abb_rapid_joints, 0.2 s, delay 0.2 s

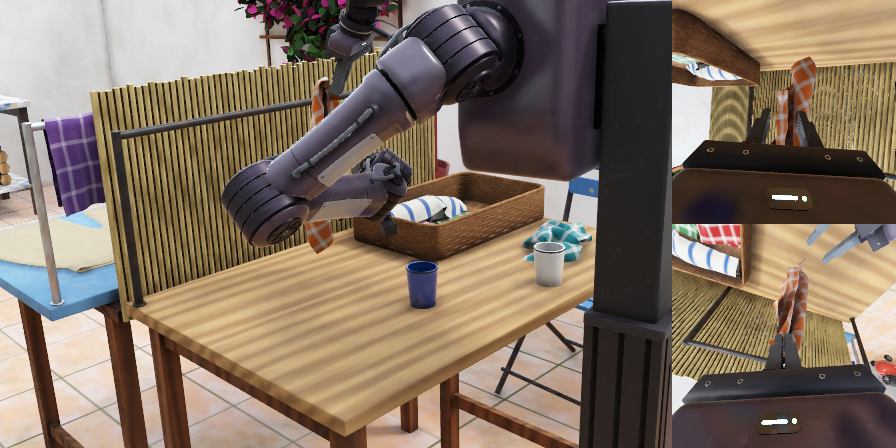R joints 135 24 -113 108 -74 10 157, 526 -92 396, 46 -7 -88, -20 96 -18, 2. L joints 46 38 -94 120 28 -50 47, 466 -51 189, 77 -48 -43, 53 85 0, 39. Torso joints 795. Camera -448 1068 583, 62 -72 -29, -77 -64 -5
T_ROB_R: MoveAbsJ [135.4,24.3,-113.3,108.2,-74.0,9.7,156.9], vmax, fine, tool0;
T_ROB_R: g_MoveTo 2.1;
T_ROB_L: MoveAbsJ [45.5,38.2,-94.4,120.3,27.8,-49.8,47.1], vmax, fine, tool0;
T_ROB_L: g_MoveTo 38.7;
Set_torso [794.7];

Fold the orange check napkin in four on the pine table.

T_ROB_R: g_MoveTo 3.4;
T_ROB_L: MoveAbsJ [44.6,30.7,-93.9,112.5,31.7,-51.8,45.7], vmax, fine, tool0;
